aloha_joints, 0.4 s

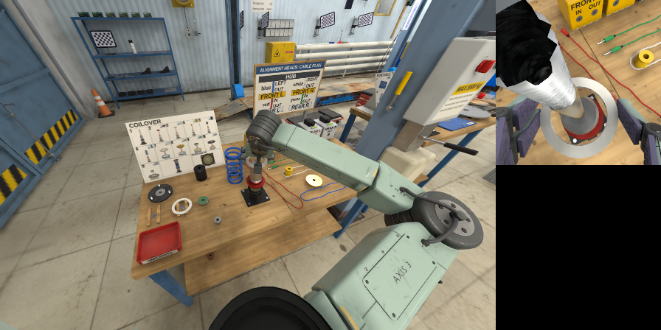R joints 48 94 -71 126 -106 85 -114, 721 139 229, 55 18 -82, 22 -97 -7, 82. Torso joints 606. Base. Head 17 41. Camera 237 25 624, 72 22 -66, 30 -96 0
[0.840, 1.645, -1.242, 2.191, -1.849, 1.476, -1.985, 0.69, 0.606, 0.000, 0.000, 0.000, 0.300, 0.714]

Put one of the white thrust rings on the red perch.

[0.842, 1.632, -1.269, 2.199, -1.874, 1.463, -1.979, 0.58, 0.606, 0.000, 0.000, 0.001, 0.297, 0.714]
